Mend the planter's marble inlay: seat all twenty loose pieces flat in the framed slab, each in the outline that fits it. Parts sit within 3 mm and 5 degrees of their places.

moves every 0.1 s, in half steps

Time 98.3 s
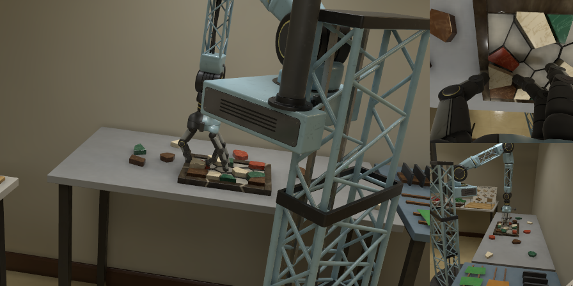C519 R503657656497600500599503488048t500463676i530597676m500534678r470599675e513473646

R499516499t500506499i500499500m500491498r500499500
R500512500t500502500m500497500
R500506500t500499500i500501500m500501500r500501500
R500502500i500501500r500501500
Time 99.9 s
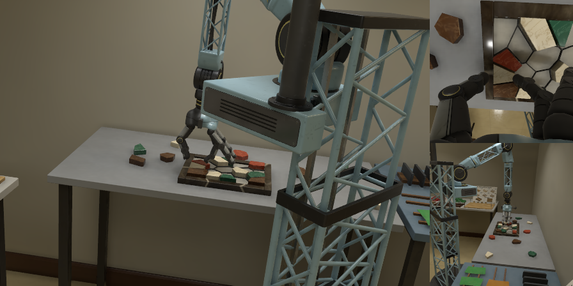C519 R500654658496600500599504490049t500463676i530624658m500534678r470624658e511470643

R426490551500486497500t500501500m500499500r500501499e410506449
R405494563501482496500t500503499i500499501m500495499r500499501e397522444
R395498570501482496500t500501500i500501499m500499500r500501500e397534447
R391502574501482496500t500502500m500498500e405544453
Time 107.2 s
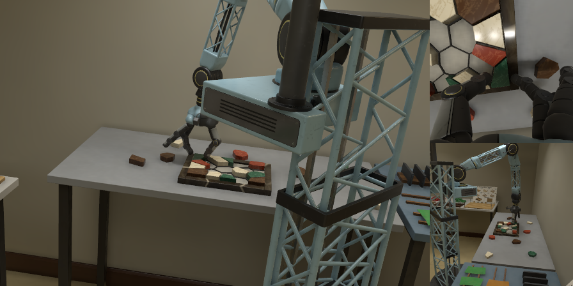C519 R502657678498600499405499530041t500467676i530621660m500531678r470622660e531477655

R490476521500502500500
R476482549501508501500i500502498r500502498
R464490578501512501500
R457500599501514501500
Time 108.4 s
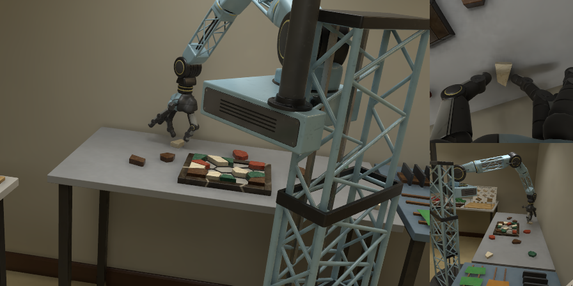C519 R481659724498600501414497551041t500467676i530624657m500531678r470624657e530502664

hold
hold
hold
R500506500501500501500
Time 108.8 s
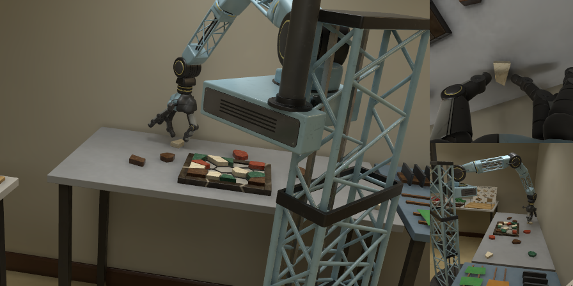C519 R481659724497600502414497551041t500467676i530624657m500531678r470624657e530502664

R499514501
R500522500
R499522499t500502500m500498500
R500518500t500505500m500495500
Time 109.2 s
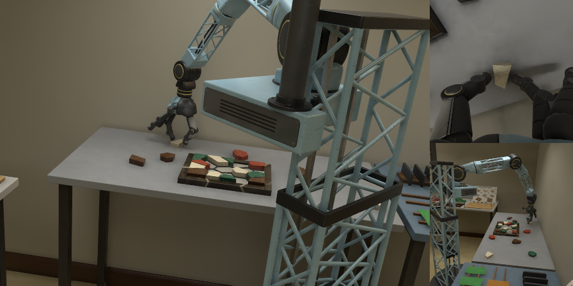C519 R481663724497600502414496551041t500467676i530624657m500531678r470624657e530505665

R500510500t500508500m500491500
Rt500511500m500489500
Rt500512500m500489500
Rt500501499i500499501m500497498r500499501
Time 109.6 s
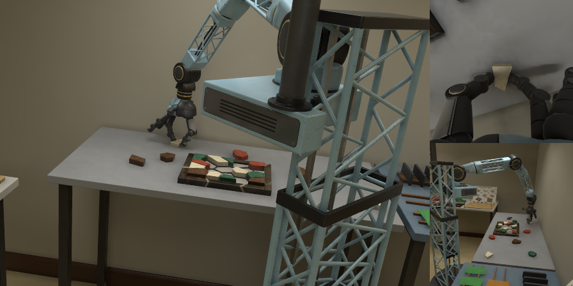C519 R481664724497600502414496551029t500473676i530624657m500525679r470624657e529506665

R500502500t500503498i500494505m500492496r500495504
R499502501t500505496i500493506m500488494r500493506
R500490500t500506497i500492506r500492506
R500478500t500508497i500492506m500487496r500492506
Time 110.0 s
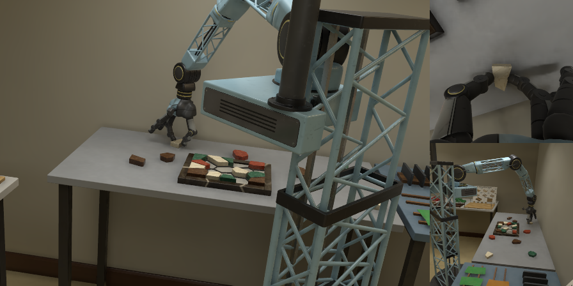C519 R480664725497600502414496551028t500472676i530618662m500524677r470618662e530506665

R500466500t500509498i500492506m500488497r500492506
R501458499i500492505r500492505e514466494
R507454493500508500500i500492505r500492505
R520458483500520500500i500492505r500492505
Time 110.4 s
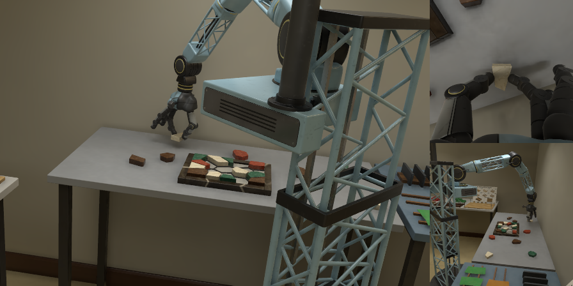C519 R481656724497600502415496553028t500473676i530608669m500524678r470609668e531499664

R545468463500544500500i500492505r500492505
R571480441500568500500i500492505r500492504
R594490424499586501500i500492504r500492504
R604496417497594500500r500493504
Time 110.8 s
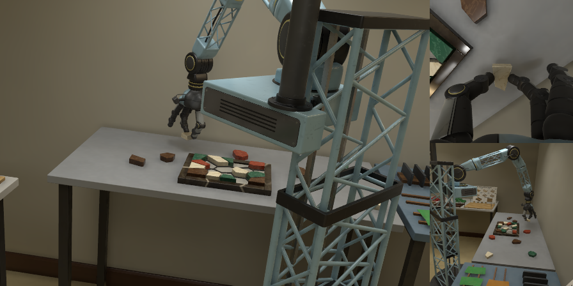C519 R492652715498600504439495579028t500473676i530600674m500524678r470600673e531485658

R608500416499598499500
R606500414499600499500i500497501
R606498414499600499500
R606500414497600500500
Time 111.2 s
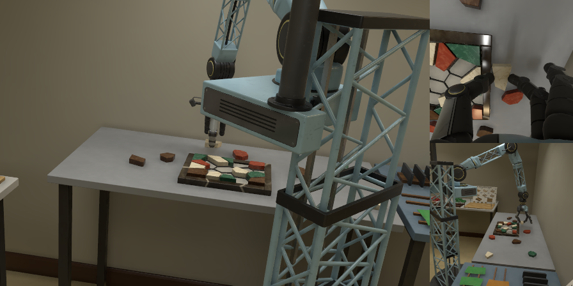C519 R517651695501600504515496599028t500473676i530595676m500524678r470595676e529474652

R605502416497600500500
R606504414499598499500
R608504416499598499500
R605508416499598499500
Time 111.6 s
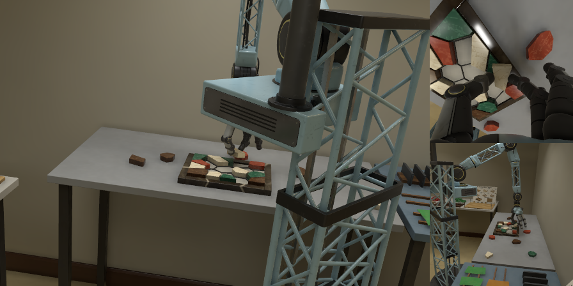C519 R536652680503600503571496570028t500473676i530594676m500524678r470595677e535469652

R601508423499592499500
R587508431499580499500
R560506452499554499500
R533504473499530499500
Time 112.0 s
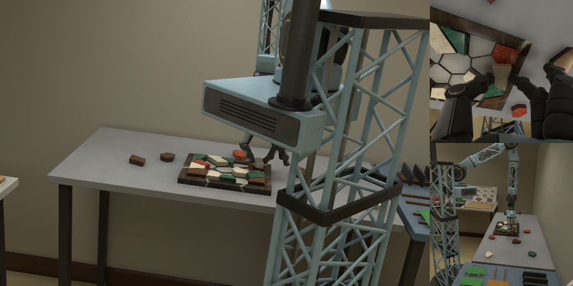C519 R556654664504600500599496514028t500473676i530594676m500524678r470595677e550469654

R511502489
R500500497500502500500
hold
hold
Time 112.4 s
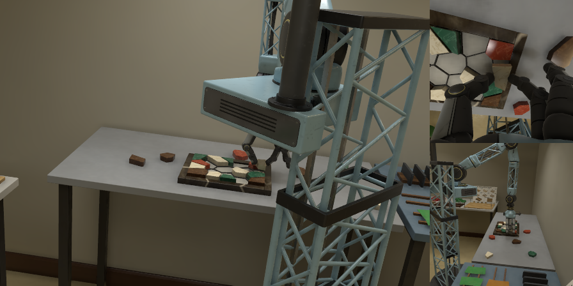C519 R558654662504600499600496506028t500473676i530594676m500524678r470595677e551469654

R501506501500500500500
R501512501
R501518501
R500520500
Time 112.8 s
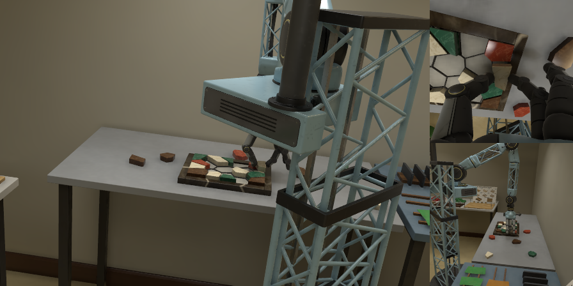C519 R558656662504600499600496506028t500473676i530594676m500524678r470595677e552471655

R499518499
R500514500501502501500t500506498m500490497
R501510499t500502499m500497499
R501506499t500499500m500501500
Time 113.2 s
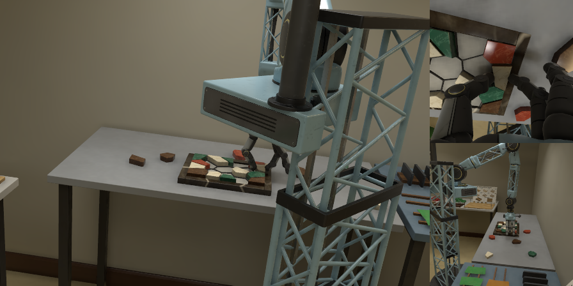C519 R558660662504600500600496505028t500473676i530594676m500524678r470595677e554474657

R500504500
R499502501t500499500m500501500
Rm500501500
R500500500t500497500m500503500
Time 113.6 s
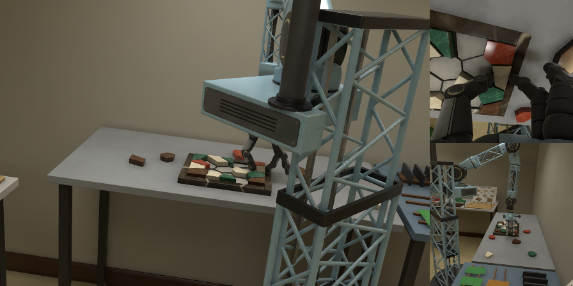C519 R558660662504600500600496505031t500472676i530594676m500526678r470595677e554475658

hold
Ri500504498r500504498
R500498500i500515492r500516491
R500494500i500517491r500522486
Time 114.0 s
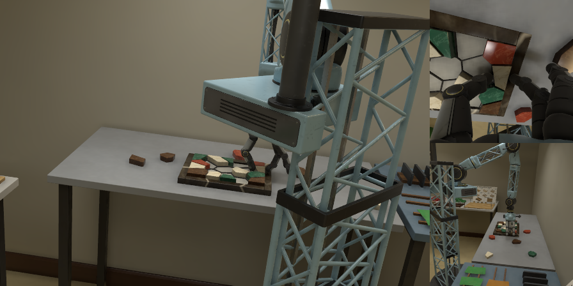C519 R558660662504600500600496505036t500469676i530602672m500528678r470603672e554475658

R500488500i500516490r500522486
R500482500i500515490r500514490
R501476499t500499500i500512491m500502500r500509493
R509476494500496500500t500495500i500510493m500505500
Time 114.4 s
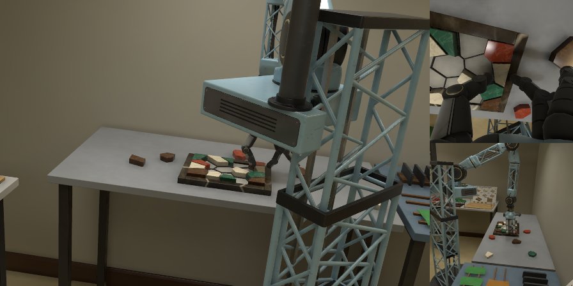C519 R558656662504600500600496505037t500469676i530620661m500529678r470620661e554472656

R523476489500492500500t500494500m500506500r500505496
R557482475500482500500i500503497r500504496
R591488464500472500500
R613496452500466500500i500501499r500501499
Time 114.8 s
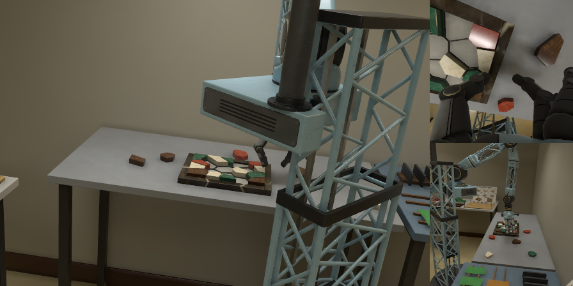C519 R572653656504600501598496521048t500464676i530624657m500534678r470624657e565468654

R622500447500464500500t500499500
R626500445499462499500
R630500444499460499500
R630500444500460500500
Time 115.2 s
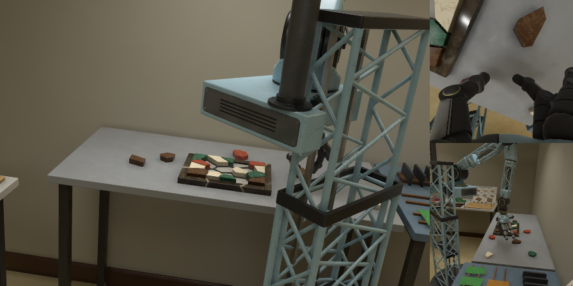C519 R598653645504600502588496548048t500463676i530625657m500534678r470625657e591468649

R629500443500462500500
R629502443500462500500
R629506445499460499500
R628512444499460499500e605514444
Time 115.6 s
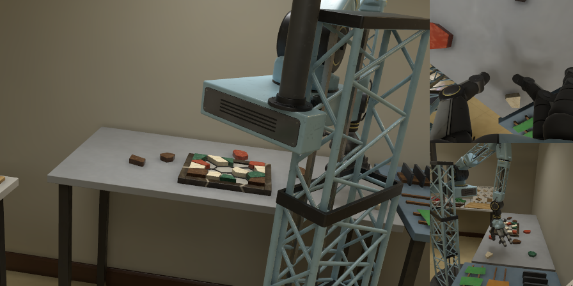C519 R625654633503600502570496571048t500463676i530625657m500534678r470625657e617468638

R625516447500462500500e604518440
R618520448500466500500e601520434
R609520454500468500500e592520431
R579516466500476497500e567518448
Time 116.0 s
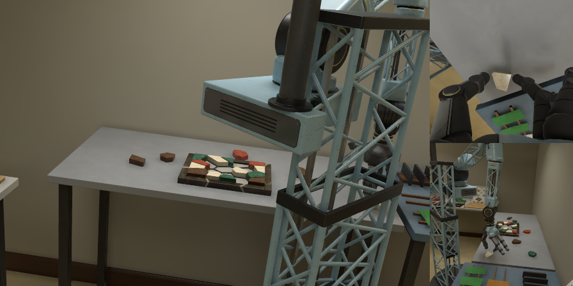C519 R649658623501600503550497586048t500463676i530625657m500534678r470625657e638472624

R547510479500486497500e537512472
R517506492e513506493
R504502499500498500500e500504503
Re496500504
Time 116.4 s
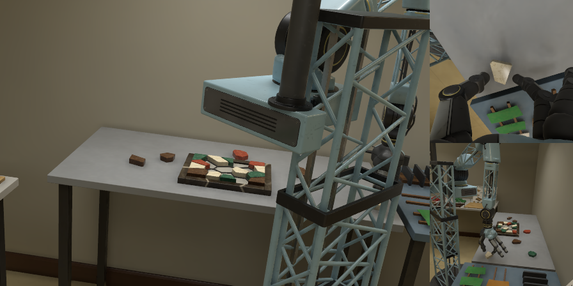C519 R653659621502600503546496589048t500463676i530625657m500534678r470625657e644474620

R499500501
hold
R497506500500502500500
R499514499
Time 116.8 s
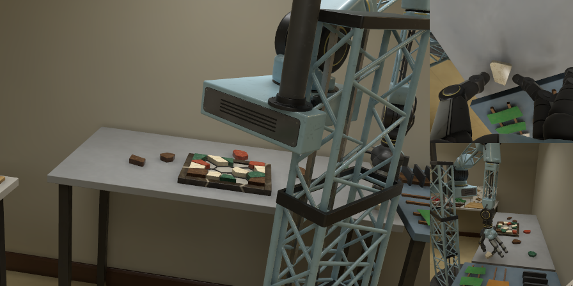C519 R652660621502600503547496588048t500463676i530625657m500534678r470625657e644474621

R500520500500502500500
R501522501t500501500m500498500
R500520500t500505500m500495500
R499514499t500508500m500491500
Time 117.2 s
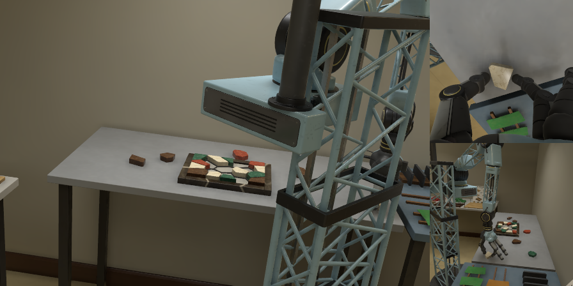C519 R652664622502600503548496588046t500464676i530625657m500533678r470625657e644479623

Rt500511500m500489500
Rt500511500m500494500
Rt500502499i500499501m500495498r500499501
R500502500t500504498i500495505m500490496r500495504
